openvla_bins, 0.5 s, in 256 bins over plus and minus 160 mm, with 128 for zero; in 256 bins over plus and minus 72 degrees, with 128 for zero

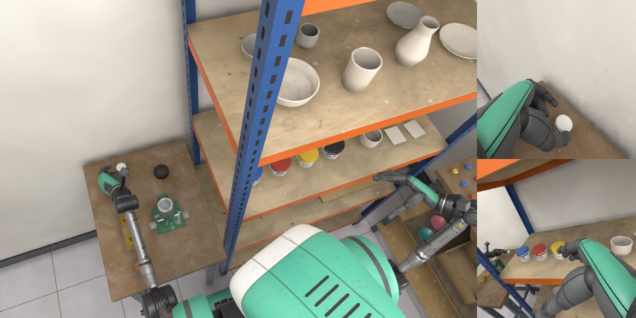R 420 108 1028, -86 34 38, -21 -92 33, 96, tips 15 -12 123, 21 106 124, 4 106 125, -13 107 122, -28 104 102. L -448 37 1318, 7 -40 91, 99 16 0, 31, tips 15 -15 124, 15 -78 125, 6 -43 74, -10 -40 66, -22 -39 60. Camera 2058, 8 -47 -88

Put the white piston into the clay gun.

128 128 128 128 128 128 255 128 128 128 128 128 128 128 128 128 128 128 128 128 128 128 128 127 147 128 128 128 68 127 125 128 127 130 128 128 128 128 128 128 127 128 128 128
